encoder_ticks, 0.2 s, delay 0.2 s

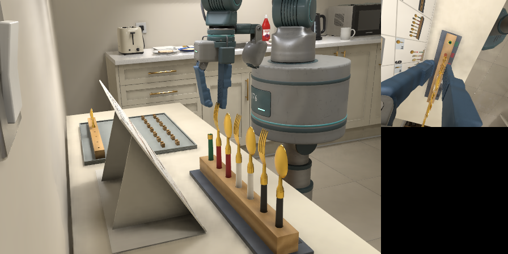R joints -40 35 104 -2 38 -49, 455 355 221, 5 1 -100, -100 -2 -5, 22. Torso joints 275. Base. Camera 787 1184 444, -28 -91 -30, -95 31 -4
1588,2449,3234,2023,2479,1492,22,275,0,0,2048

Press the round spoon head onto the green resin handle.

1636,2425,3240,2024,2510,1454,22,275,0,0,2048
